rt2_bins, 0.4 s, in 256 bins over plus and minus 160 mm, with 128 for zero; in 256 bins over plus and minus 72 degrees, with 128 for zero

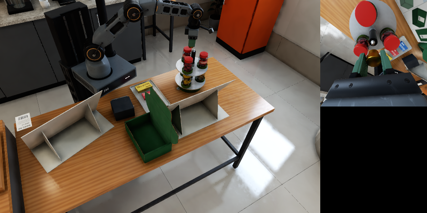R 397 463 1131, 0 -1 -100, 61 -79 1, 34. Base. Camera 1117 -543 1864, -48 49 -73, 71 70 0

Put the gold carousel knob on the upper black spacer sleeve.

0 140 136 120 128 127 128 254 128 128 128
